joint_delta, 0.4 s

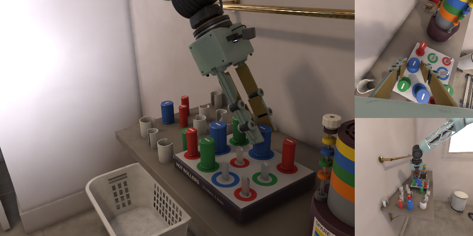R joints 6 66 56 -36 51 86, 1115 -265 106, 16 -47 -87, -95 -33 0, 50. Torso joints 153. Camera 635 -748 439, 44 80 -41, 86 -51 -7

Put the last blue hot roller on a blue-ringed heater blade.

R501453510571516398500
